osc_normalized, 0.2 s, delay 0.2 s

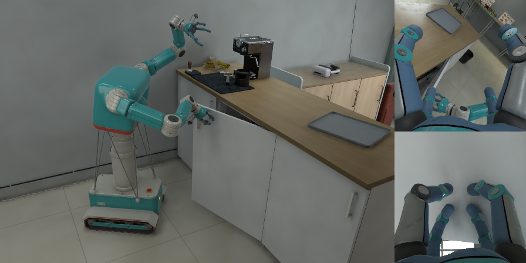R 558 31 750, 63 39 -67, 5 84 54, 31, tips 0 -22 123, 22 0 123, 0 22 123, -22 0 123. L 488 164 1247, 84 -48 -24, 10 -31 95, 120, tips 0 67 123, 66 0 123, 0 -66 123, -67 0 123. Base. Camera 620 -1953 1618, -6 90 -43, 100 8 3

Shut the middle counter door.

[0.063, 0.118, -0.008, 0.049, -0.015, 0.005, 0.51, 0.000, 0.000, 0.000, 0.000, 0.000, 0.000, 0.000, 0.000, 0.000, 0.000, 0.000, 0.000, 0.000, 0.000, 0.000, 0.000, 0.000, 0.000, -0.90, 0.000, 0.000, 0.000, 0.000, 0.000, 0.000, 0.000, 0.000, 0.000, 0.000, 0.000, 0.000, 0.000, 0.000, 0.000]
